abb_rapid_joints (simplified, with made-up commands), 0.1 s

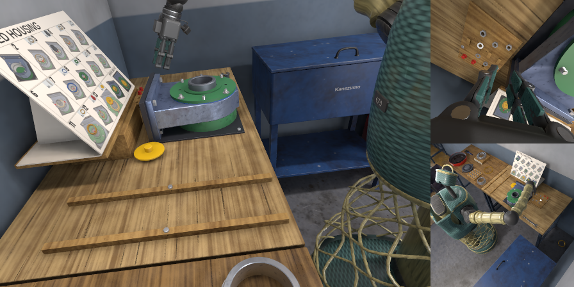R joints 140 51 35 105 -72 -50 10, 799 -348 1012, 38 12 -92, -47 88 -7, 30. Torso joints 563. Base. Camera 481 559 1266, 14 -82 -55, -99 -11 -9
MoveAbsJ [140.2,50.8,34.6,104.6,-72.2,-50.0,10.0], v10, fine, tool0;
g_MoveTo 30.2;
Set_torso [563.1];
Set_base [0.0,0.0,0.0];

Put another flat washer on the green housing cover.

MoveAbsJ [139.8,56.3,29.4,107.1,-90.2,-33.9,23.5], v400, fine, tool0;
Set_torso [564.7];
Set_base [0.0,-0.1,0.0];
